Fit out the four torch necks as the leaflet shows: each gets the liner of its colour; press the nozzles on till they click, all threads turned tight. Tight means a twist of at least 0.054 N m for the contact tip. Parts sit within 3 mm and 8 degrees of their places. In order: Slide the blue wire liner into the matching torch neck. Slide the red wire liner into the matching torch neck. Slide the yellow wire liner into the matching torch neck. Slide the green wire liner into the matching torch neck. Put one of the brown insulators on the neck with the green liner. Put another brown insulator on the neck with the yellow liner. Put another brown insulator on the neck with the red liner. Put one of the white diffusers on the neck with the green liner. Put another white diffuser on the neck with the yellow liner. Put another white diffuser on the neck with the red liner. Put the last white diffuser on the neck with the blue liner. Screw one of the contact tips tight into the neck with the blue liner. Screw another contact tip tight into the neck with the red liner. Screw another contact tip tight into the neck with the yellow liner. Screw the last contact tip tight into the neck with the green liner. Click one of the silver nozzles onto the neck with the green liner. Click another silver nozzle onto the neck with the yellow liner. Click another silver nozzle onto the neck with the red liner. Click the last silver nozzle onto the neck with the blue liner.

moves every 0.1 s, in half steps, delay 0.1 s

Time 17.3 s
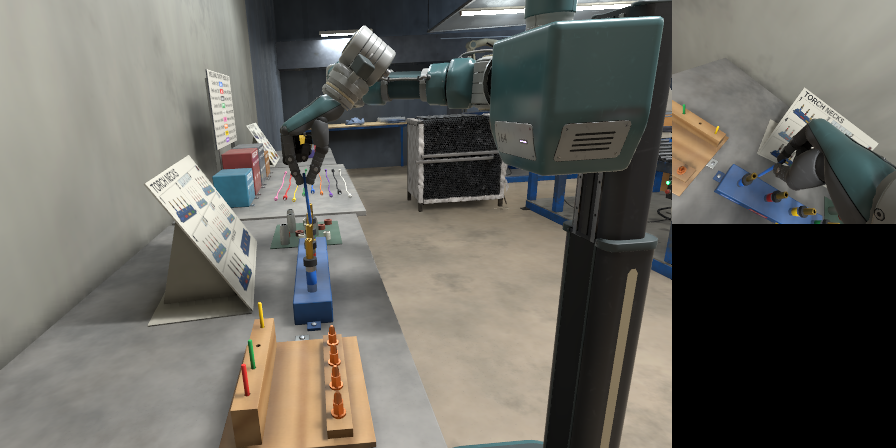C516 R486531428495600497400495493000t516539624i516556626m506544570r491540562l479540556e506491513

R502524498501500510500
R502530498501500508500
R502528498
R503520496
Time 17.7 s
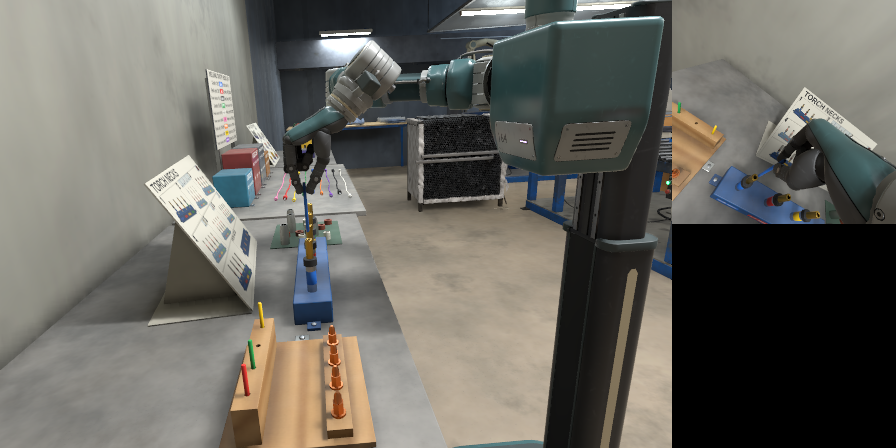C516 R486536428489599498401489492000t516539624i516556626m506544570r491540562l479540556e506493513

R503516496
R502514498
R502516498
R502522498
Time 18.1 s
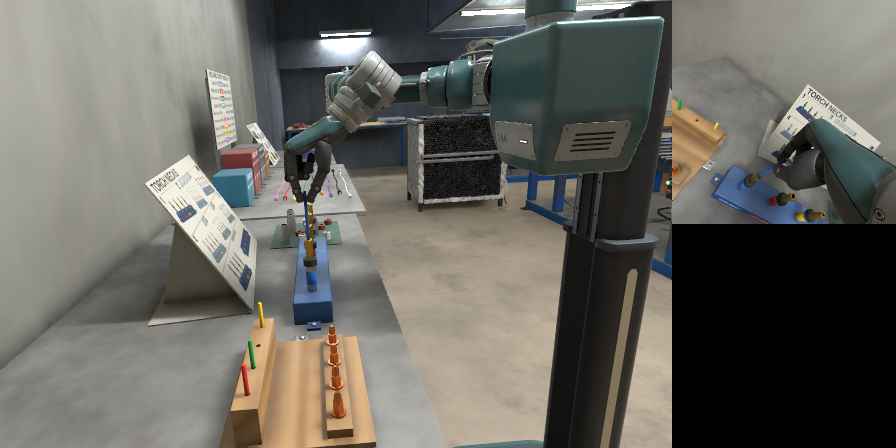C516 R486539428489599498401489493000t516539624i516556626m506544570r491540562l479540556e506495513

R502534498
R502544498
R502552498
R502554498
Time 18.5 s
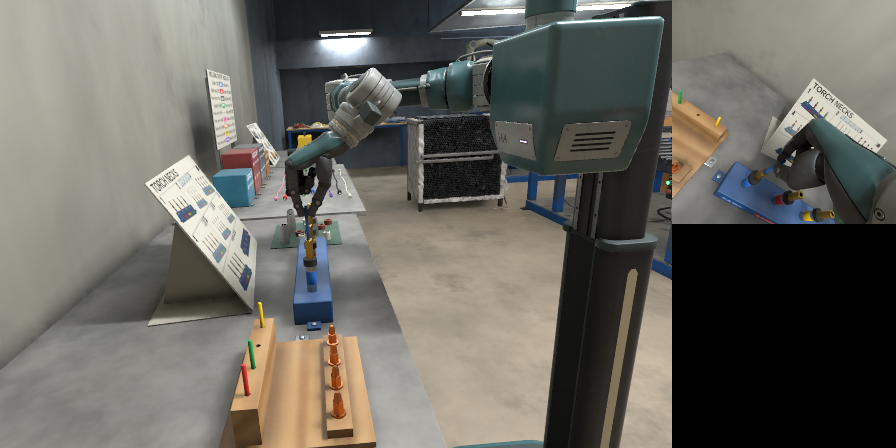C516 R486546428489599498401489493000t516539624i516556626m506544570r491540562l479540556e506499513

R502544498
R502528498
R500514498
R502508498
